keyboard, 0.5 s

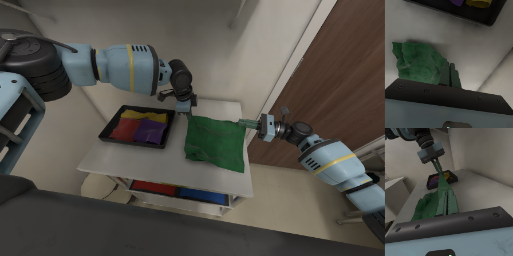R 209 403 375, -94 7 34, 34 0 94, 2. L -13 401 414, 14 98 14, 14 -16 98, 2. Base. Head 8 50. Camera 518, 0 76 65, 100 0 0

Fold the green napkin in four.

R> d8 f12 w50 e3 x1 L> d7 f12 w48 i3 l1 x1
